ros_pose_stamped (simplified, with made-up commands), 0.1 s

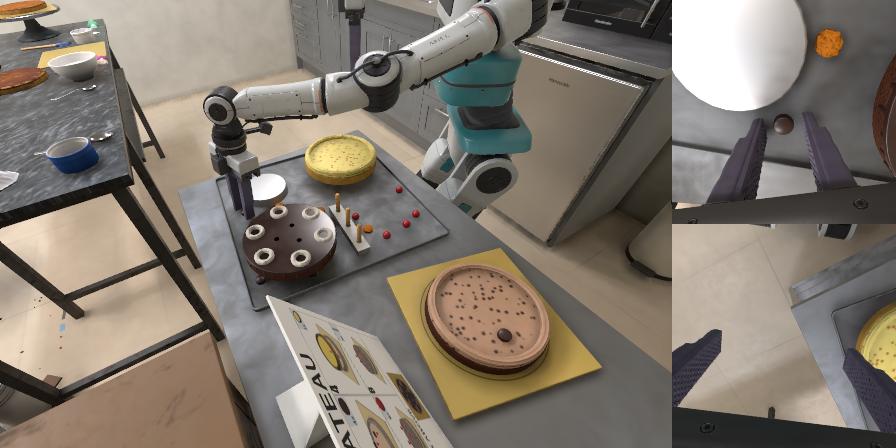R 373 -15 218, 0 0 -100, 0 100 0, 128. L 634 426 18, 7 9 -99, -77 64 0, 38. Base. Camera 332 985 545, 9 -70 -71, -100 -8 -5
right_pose: {position: {x: 0.3726, y: -0.0154, z: 0.2179}, orientation: {x: 0.000, y: -1.000, z: 0.000, w: 0.000}}
right_gripper: {position: 0.1280}
left_pose: {position: {x: 0.6340, y: 0.4264, z: 0.0182}, orientation: {x: -0.422, y: 0.905, z: 0.024, w: 0.052}}
left_gripper: {position: 0.0382}
base: {forward: 0.0000, left: 0.0000, turn_left: 0.000}

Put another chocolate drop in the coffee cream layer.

right_pose: {position: {x: 0.3725, y: -0.0153, z: 0.2179}, orientation: {x: 0.000, y: -1.000, z: 0.000, w: 0.000}}
left_pose: {position: {x: 0.6340, y: 0.4263, z: 0.0186}, orientation: {x: -0.422, y: 0.905, z: 0.023, w: 0.055}}
base: {forward: -0.0001, left: -0.0001, turn_left: 0.000}
